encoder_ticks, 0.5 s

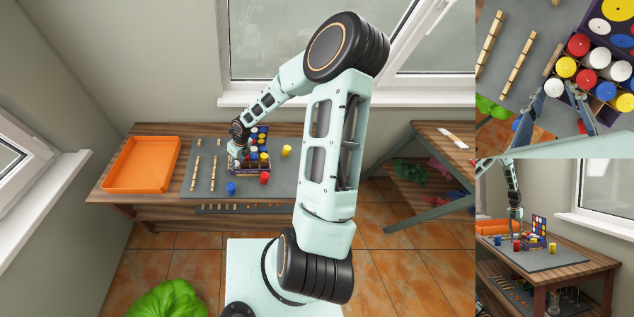R joints 12 40 33 116 -39 27 2, 477 141 89, 10 10 -99, 71 -70 0, 50. Torso joints 347. Base. Head 0 52. Camera -4 135 736, 62 0 -78, 0 -100 0
2183,2505,2423,3365,1610,2356,2074,50,347,0,0,2048,2048,2635

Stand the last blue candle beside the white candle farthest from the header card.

2208,2372,2480,3501,1669,2339,2092,56,347,0,0,2048,2048,2635
